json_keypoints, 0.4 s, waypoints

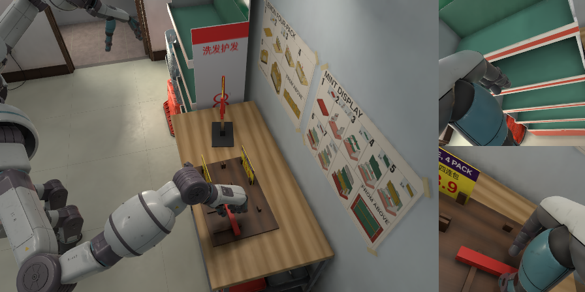R 581 -804 62, 5 -1 -100, 87 -49 5, 17, tips 21 32 153, 23 84 155, 9 55 93. L 657 -31 319, 0 0 -100, -100 0 0, 119, tips 21 14 152, 30 -130 154, 6 -130 154. Base. Camera 201 -1204 1005, 42 52 -74, 77 -64 0
{"right": {"points": [575.2, -801.9, 181.9, 564.6, -794.6, 61.2, 596.7, -812.6, 62.9], "thumb": [21.4, 32.0, 153.2], "index": [22.6, 84.0, 154.9], "middle": [8.9, 54.5, 92.5]}, "left": {"points": [657.4, -30.5, 438.6, 587.7, -30.7, 318.7, 726.7, -30.5, 318.5], "thumb": [21.5, 13.6, 151.9], "index": [29.9, -129.6, 153.6], "middle": [5.8, -130.2, 154.5]}, "base": [0.0, 0.0, 0.000]}

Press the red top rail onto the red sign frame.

{"right": {"points": [576.6, -798.5, 155.6, 566.4, -791.4, 34.9, 597.6, -809.0, 36.5], "thumb": [21.5, 32.4, 153.5], "index": [22.4, 84.0, 154.9], "middle": [8.9, 54.6, 92.7]}, "left": {"points": [657.2, -30.8, 438.7, 587.5, -31.0, 318.8, 726.5, -30.8, 318.5]}, "base": [0.0, -0.3, 0.000]}
